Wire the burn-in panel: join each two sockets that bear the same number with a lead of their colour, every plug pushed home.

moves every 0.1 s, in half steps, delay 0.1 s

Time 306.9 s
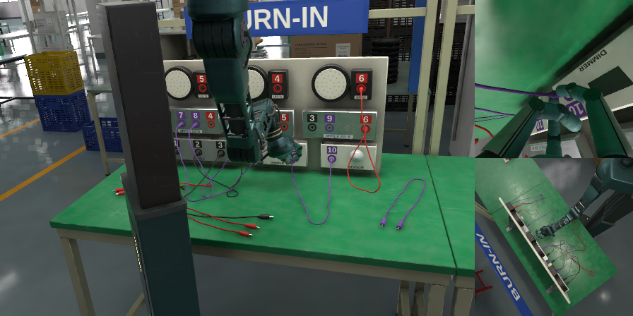C523 R534652599544575549504443582020t500530606i511506649m489506648e493605522

R502500507
R502500507
R501500508
R501498508
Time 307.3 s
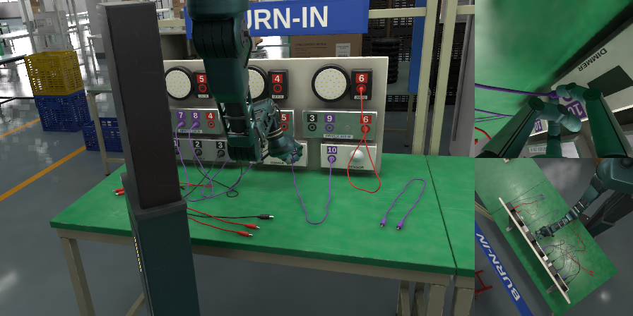C523 R535652600544575549504443582020t500530606i511506649m489506648e493604523

R502498507
R502500507
hold
hold
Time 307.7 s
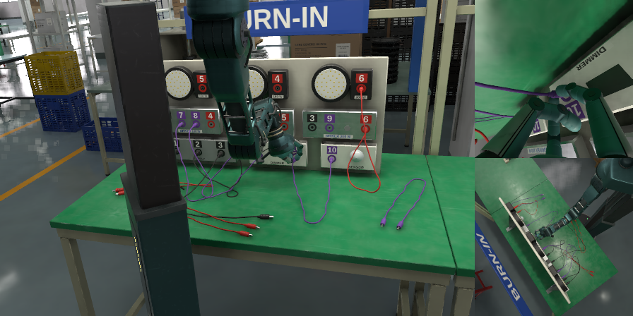C523 R535652602544575549505444582020t500530606i511506649m489506648e494603524

hold
hold
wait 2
R500498503500502500500
R501498506499504502500
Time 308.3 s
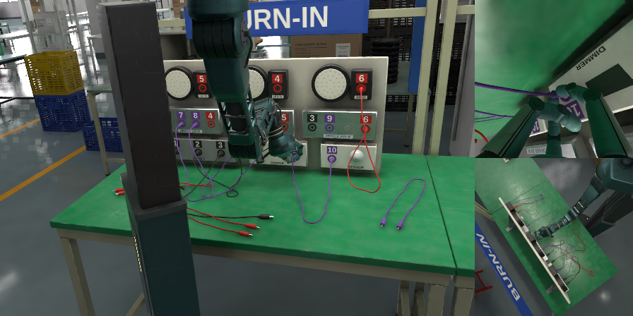C523 R535652602544575549505443582020t500530606i511506649m489506648e494603524

R502498507
R501500508
R501500508
hold
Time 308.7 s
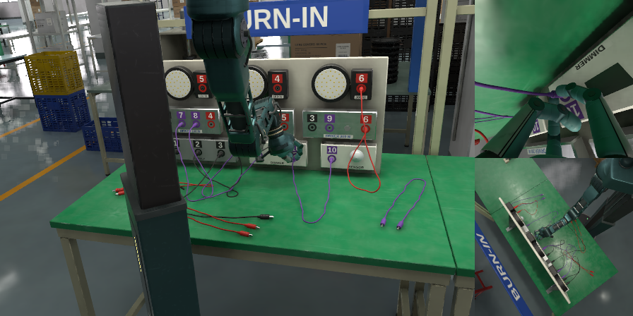C523 R535652602544576548507444583020t500530606i511506649m489506648e494602526

R502498507
R502498504
R500498503
R500500500
